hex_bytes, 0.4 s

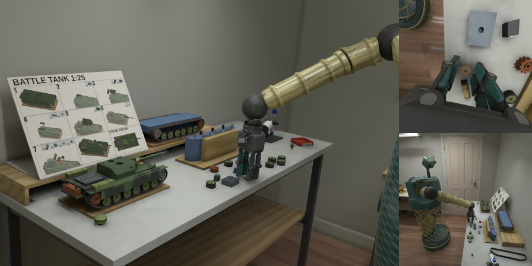R 201 487 1299, 0 100 0, -65 0 76, 35. Camera 512, 2 26 96, 100 -7 0

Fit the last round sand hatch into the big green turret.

7FA8037FB800800800D87
